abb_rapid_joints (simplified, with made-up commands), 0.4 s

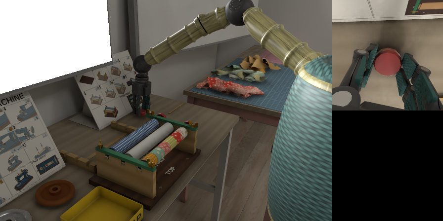R joints 120 17 27 78 -40 -53 38, 894 -197 776, 0 2 -100, -21 -98 -2, 45. Torso joints 502. Base. Camera 19 851 1394, 52 -75 -41, -81 -59 4
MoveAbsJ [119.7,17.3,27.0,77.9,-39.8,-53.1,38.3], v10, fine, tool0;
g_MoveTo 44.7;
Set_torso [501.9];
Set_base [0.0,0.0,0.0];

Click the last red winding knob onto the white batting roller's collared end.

MoveAbsJ [119.9,30.9,36.0,87.5,-35.1,-47.7,29.6], v150, fine, tool0;
g_MoveTo 35.8;
Set_torso [502.8];
Set_base [-0.1,0.0,0.0];
